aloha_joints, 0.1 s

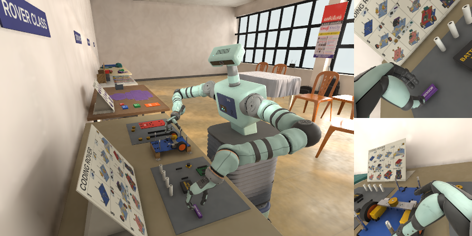R joints 55 70 -57 134 28 -37 134, 468 -59 84, -1 85 -52, 100 1 0, 60, tips 13 -10 103, 13 89 104, 5 37 66. L joints 36 92 -31 96 92 -49 33, 560 473 41, 0 -1 -100, -100 2 0, 25, tips 13 -20 104, 20 -58 106, 5 -58 105. Torso joints 136. Base. Camera 793 930 560, -31 -88 -35, -94 34 -1
[0.627, 1.610, -0.537, 1.668, 1.598, -0.849, 0.584, 0.31, 0.013, -0.020, 0.104, 0.020, -0.058, 0.106, 0.005, -0.058, 0.105, 0.968, 1.227, -1.003, 2.336, 0.496, -0.640, 2.338, 0.75, 0.013, -0.010, 0.103, 0.013, 0.089, 0.104, 0.005, 0.037, 0.066, 0.136, 0.000, 0.000, 0.000]

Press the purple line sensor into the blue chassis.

[0.628, 1.608, -0.539, 1.668, 1.592, -0.850, 0.593, 0.32, 0.012, -0.020, 0.105, 0.020, -0.058, 0.106, 0.005, -0.058, 0.106, 0.974, 1.239, -1.009, 2.333, 0.499, -0.620, 2.323, 0.74, 0.013, -0.008, 0.104, 0.013, 0.087, 0.105, 0.005, 0.036, 0.063, 0.136, 0.000, 0.000, 0.000]
